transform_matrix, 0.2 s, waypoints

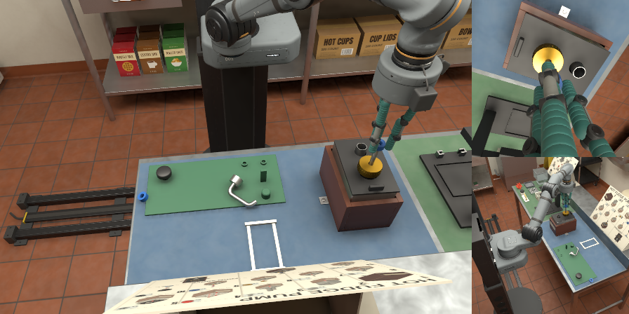R 588 262 1021, 0 0 -100, -41 -91 0, 25. Base. Camera 1081 -63 1571, -66 3 -75, 8 100 -3
matrix: 0.910 -0.414 0.001 0.588 -0.414 -0.910 -0.003 0.262 0.002 0.002 -1.000 1.021; gripper: 0.025
base: 0.000 0.000 0.000

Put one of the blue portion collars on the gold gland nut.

matrix: 0.910 -0.414 0.003 0.589 -0.414 -0.910 -0.001 0.262 0.003 0.000 -1.000 1.018; gripper: 0.015
